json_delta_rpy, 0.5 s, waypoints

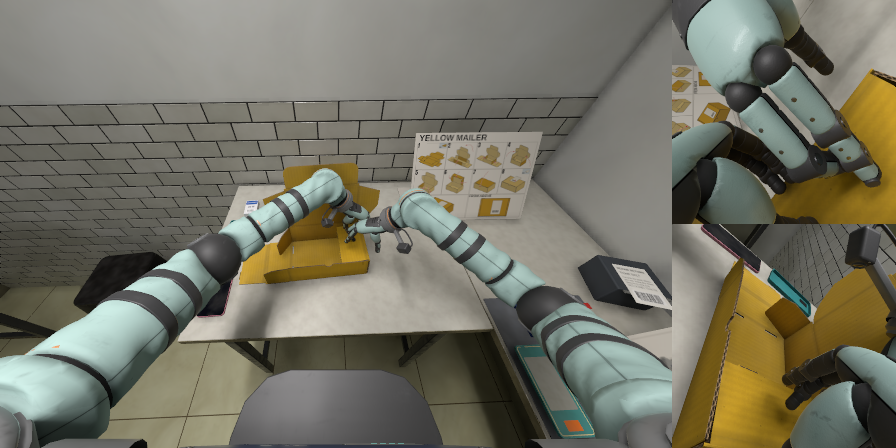R 472 -76 951, 3 4 -100, 37 93 5, 69, tips 13 -4 105, 18 87 105, 4 70 105. L 542 -57 939, 13 9 -99, -10 99 8, 30, tips 13 -18 104, 18 -59 105, 4 -61 105. Base. Head 0 46. Camera 92 0 1465, 66 0 -75, 0 -100 0

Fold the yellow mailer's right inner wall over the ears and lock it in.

{"right": {"position": {"x": 8.4, "y": 1.6, "z": -16.2}, "rotation": {"roll": -1.9, "pitch": 1.6, "yaw": 24.2}, "grip": 0.82, "thumb": {"thumb_x": 0.0, "thumb_y": -0.8, "thumb_z": 0.0}, "index": {"index_x": -0.1, "index_y": 0.3, "index_z": 0.0}, "middle": {"middle_x": 0.0, "middle_y": -9.6, "middle_z": 0.0}}, "left": {"position": {"x": 0.4, "y": 2.2, "z": -9.7}, "rotation": {"roll": 1.0, "pitch": 0.1, "yaw": 0.0}, "grip": 0.42, "thumb": {"thumb_x": -0.3, "thumb_y": 0.6, "thumb_z": -0.1}, "index": {"index_x": 1.0, "index_y": -10.0, "index_z": 1.3}, "middle": {"middle_x": 0.1, "middle_y": 1.2, "middle_z": -0.2}}, "base": {"forward": 0.0, "left": -0.1, "turn_left": 0.0}}
